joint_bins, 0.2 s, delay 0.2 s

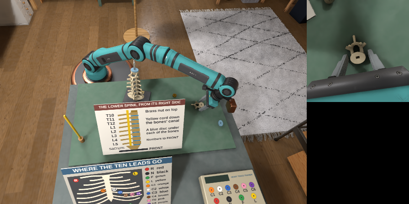R joints -96 48 46 -10 108 -24, -2 938 27, 20 -36 -91, -88 -48 0, 55. Base. Camera 672 1024 989, -45 -29 -84, -60 80 4

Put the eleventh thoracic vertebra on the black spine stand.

128 128 128 128 128 128 81 128 128 128
